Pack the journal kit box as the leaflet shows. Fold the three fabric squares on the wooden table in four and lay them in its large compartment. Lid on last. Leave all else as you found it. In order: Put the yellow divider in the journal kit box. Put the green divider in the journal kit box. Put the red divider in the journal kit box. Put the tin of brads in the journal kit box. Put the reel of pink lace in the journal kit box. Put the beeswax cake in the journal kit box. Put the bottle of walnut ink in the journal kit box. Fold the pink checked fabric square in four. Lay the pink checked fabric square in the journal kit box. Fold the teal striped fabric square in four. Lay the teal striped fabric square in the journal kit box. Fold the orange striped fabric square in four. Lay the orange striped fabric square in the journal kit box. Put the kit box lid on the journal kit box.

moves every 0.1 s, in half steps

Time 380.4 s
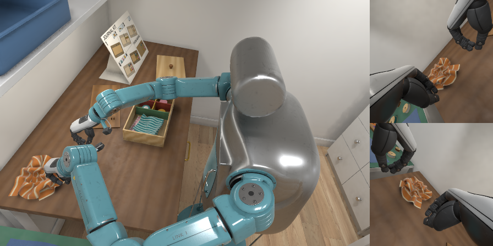C544 R427682395500600500400500492003t515538624i521556625m504556625e499647451 L423682354501600500596499474003t515462624i521445626m504444625e488646288

R501528499e493562496 L501530501e493562502
R501518499e494550495 L501518501501500501500e494550503
R500506500e500530492 L501504501e500530506
Le500512506
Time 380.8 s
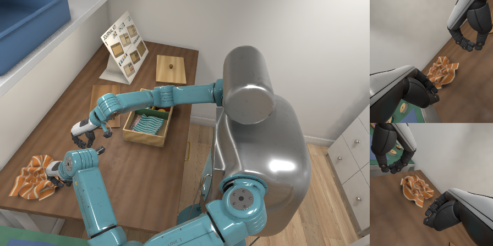C544 R427685395500600500400500492003t515538624i521556625m504556625e498658450 L423685354500600501596500474003t515462624i521445626m504444625e487656289

hold
R500504500
hold
hold
hold
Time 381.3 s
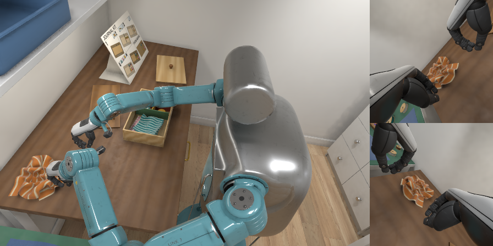C544 R427685395500600500400500492003t515538624i521556625m504556625e498658450 L423685354500600500596500474003t515462624i521445626m504444625e487657289

hold
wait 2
R497502500500500503500t500497500i500503500m500503500 L496502499500500503500t500503500i500497500m500497500
R491502498500500506500t500492500i500508500m500508500 L490502499500500506500t500509500i500491500m500492500
R483504495499500510500t500486500i500513500m500513500 L483504501502502510500t500514500i500486500m500487500
